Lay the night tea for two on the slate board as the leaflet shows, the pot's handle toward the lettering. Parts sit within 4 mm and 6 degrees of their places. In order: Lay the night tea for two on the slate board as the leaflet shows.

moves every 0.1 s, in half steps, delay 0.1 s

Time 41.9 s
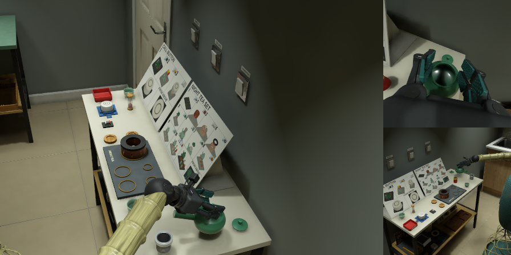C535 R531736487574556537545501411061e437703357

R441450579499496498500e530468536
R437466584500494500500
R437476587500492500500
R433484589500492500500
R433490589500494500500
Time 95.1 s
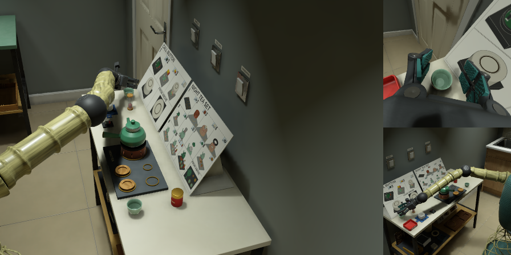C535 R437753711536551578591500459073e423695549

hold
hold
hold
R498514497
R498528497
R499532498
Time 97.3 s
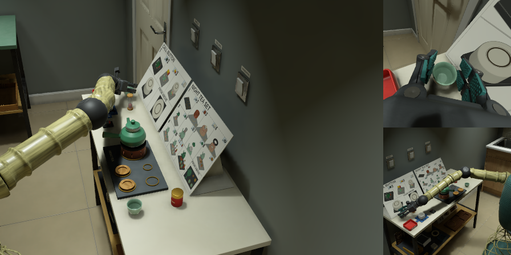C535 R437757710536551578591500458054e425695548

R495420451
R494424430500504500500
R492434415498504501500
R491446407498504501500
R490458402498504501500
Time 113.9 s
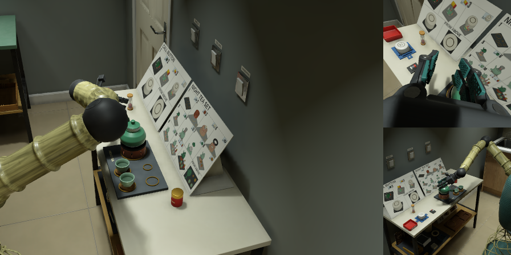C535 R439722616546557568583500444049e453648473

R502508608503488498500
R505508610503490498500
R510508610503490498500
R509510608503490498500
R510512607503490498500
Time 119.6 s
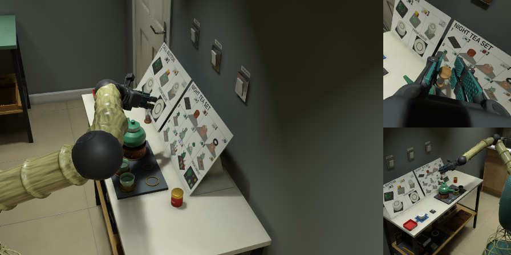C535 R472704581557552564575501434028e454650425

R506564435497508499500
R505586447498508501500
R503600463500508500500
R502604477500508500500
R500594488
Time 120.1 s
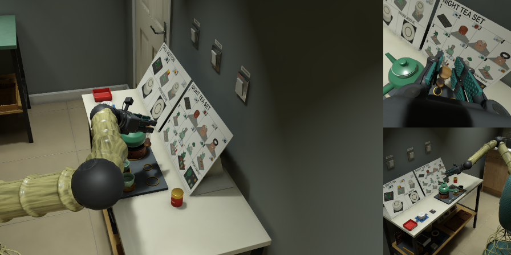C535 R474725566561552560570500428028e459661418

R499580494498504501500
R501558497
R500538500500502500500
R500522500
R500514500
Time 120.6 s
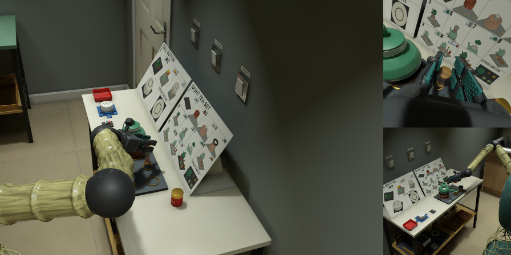C535 R474742564563552558567500426028e463669422

R498510501
R498506501
hold
hold
R500500500
R500504500
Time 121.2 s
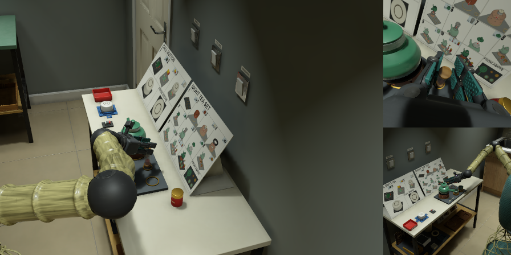C535 R474744564563552558568500426028e463670422

R501508502
R501508502
R500508500
R500508500
R498508501
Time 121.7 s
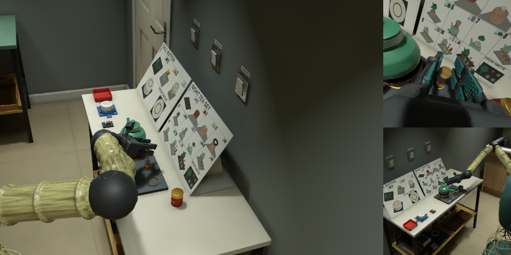C535 R474746564563552558567500426028e464671423

R498508501
R498506501
hold
hold
R500504500500500500514
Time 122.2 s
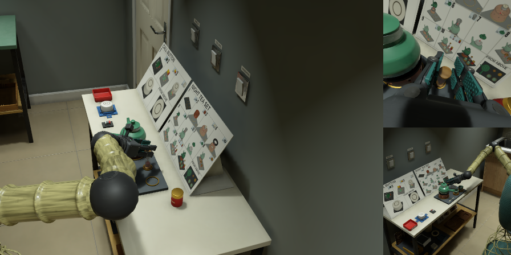C535 R474747565563552558567500426028e464671423

hold
hold
hold
hold
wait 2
R500486500
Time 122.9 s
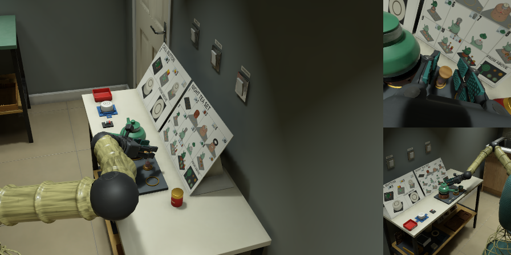C535 R474747565563552558567500426042e464672423

R500470500
R503452493500502500500
R509440485498504501504
R524446463498506501500
R539462442499508503509
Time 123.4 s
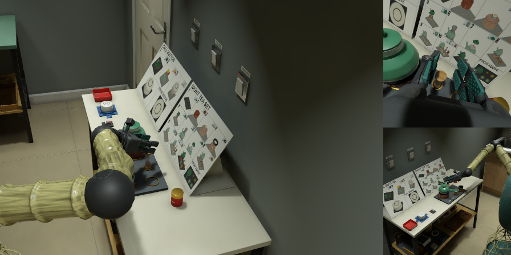C535 R476736562564552556566500425046e460666416

R554486424498510504500
R560504415498512504507
R562516414497514502500
R560522415497514502500
R560528415498514504500
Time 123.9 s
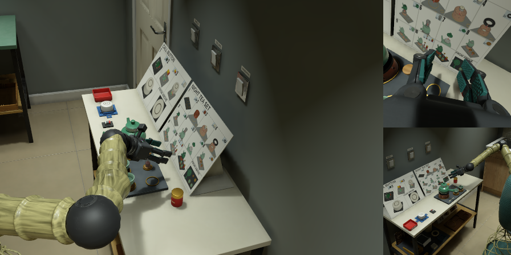C535 R491736540568555548558500419061e455672394

R558530416498514504500
R550530426497512502500
R539530442497508502500
R526530462
R513526480500504500500
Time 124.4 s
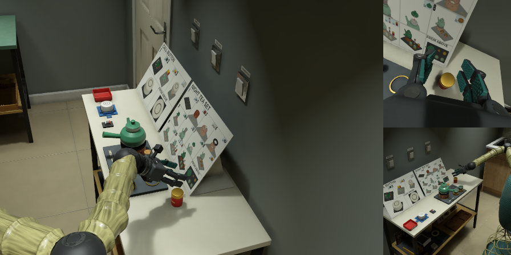C535 R504744521570558541550500413061e451682381

R505520492
R500514500
R498510501
R498506501
hold
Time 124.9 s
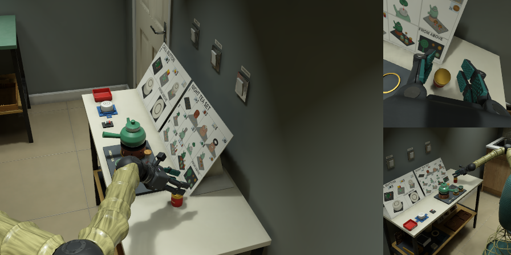C535 R505749519571558540549500413061e451683381

hold
hold
hold
R501512502
R501524502
R501532502
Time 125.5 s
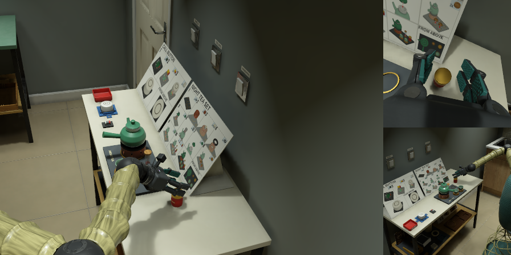C535 R506752519571558540549500413061e452684381

R501534502
R498528501
R498518501
R498512501
R498508501
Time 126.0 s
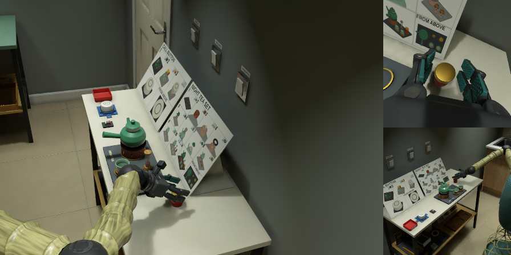C535 R506758519571558540549500413061e453686383

R498504501
hold
hold
R498498501500500500473
hold
hold
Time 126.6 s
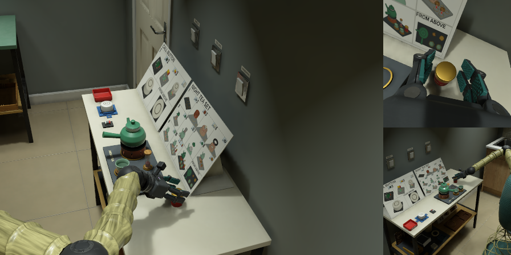C535 R506759519571558540549500413051e454686383

R500500500
hold
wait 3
R498490501
R494478506
R479466520
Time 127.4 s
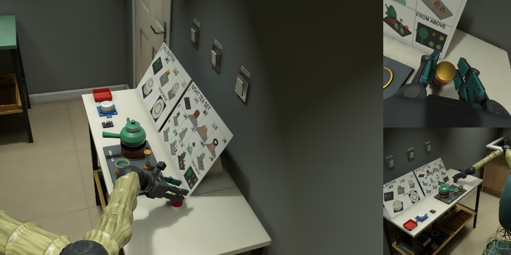C535 R506758519571558540549500413043e453685383

R461462536
R446466553497502499500
R436472564499504498500
R430478570500504500500
R433484566e523466585
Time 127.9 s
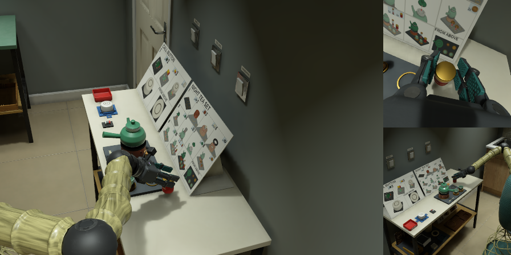C535 R493749532572558538547500412043e458675398

R441492556500502500500e521476574
R456504542
R474512526
R487516513
R495514503
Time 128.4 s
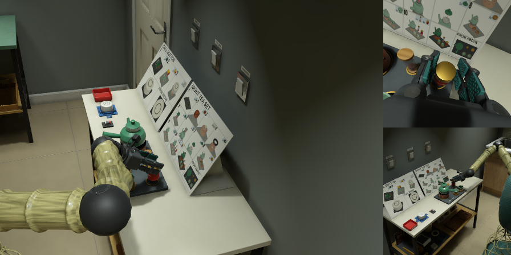C535 R481749543572558537546500411043e462672412

R498510501
R498508501
hold
hold
hold
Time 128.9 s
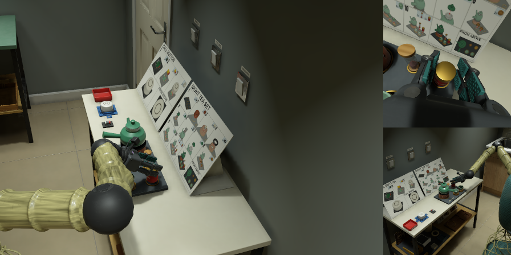C535 R481752544572558537546500411043e462673413

R500502500
R500506500
R498510501
R498510501
R498508501
R500508500
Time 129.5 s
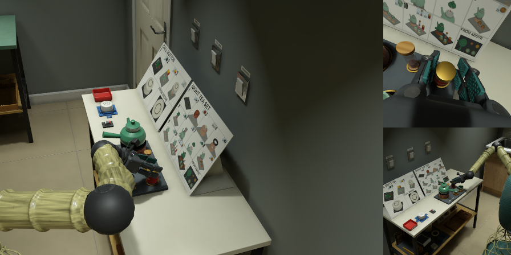C535 R481754544572558537546500411043e463674414

R500508500
R500506500
hold
R498502501
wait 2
R500500500
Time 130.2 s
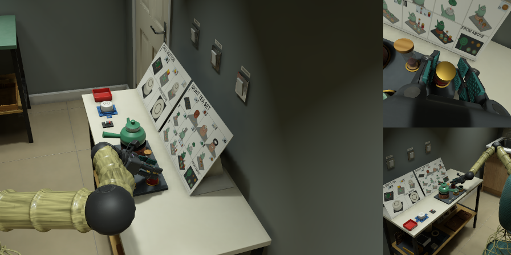C535 R481755544572558537546500411043e463674414

hold
hold
hold
R498500501500500500514
hold
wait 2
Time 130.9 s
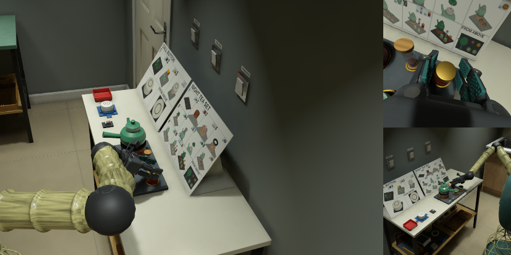C535 R481755544572558538546500411057e463674414

hold
hold
R500490500
R500478500
R498458501
R494438499498500501503
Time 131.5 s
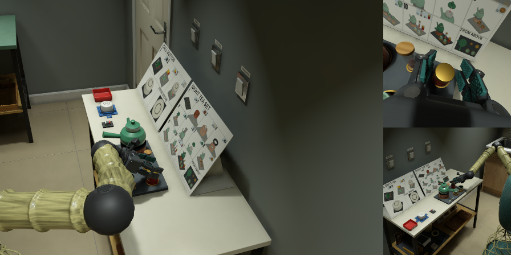C535 R481751544572558538546500411057e462672413

R485422491498500501503
R472414482498496501536
R461416472498492504500
R455422467496490505540
R449428464496488505500
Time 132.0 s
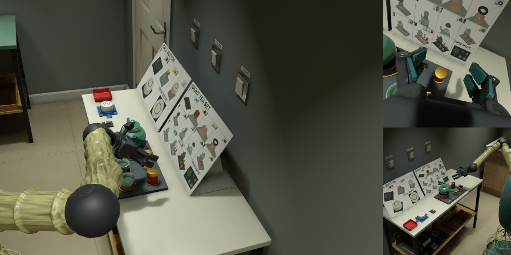C535 R473729538569561540551500414106e454663400

R447434465496486505500
R454446468496490505500
R461458472498494504500
R472472482498496504500
R481482488
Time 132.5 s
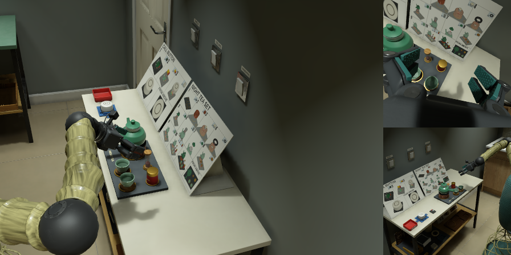C535 R461715530563564544558500418112e446661387

R492492495
hold
R500500500
hold
hold
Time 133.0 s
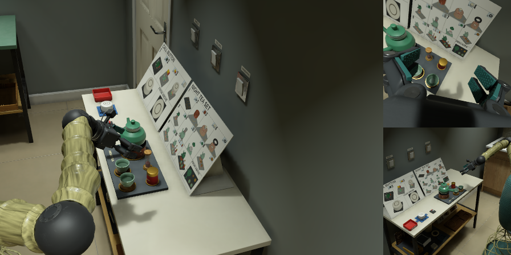C535 R460714529562564544558500418112e446661386

hold
hold
hold
hold
hold
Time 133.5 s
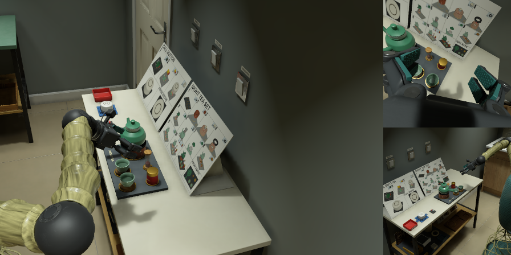C535 R460714529562564544558500418112e446661386

done
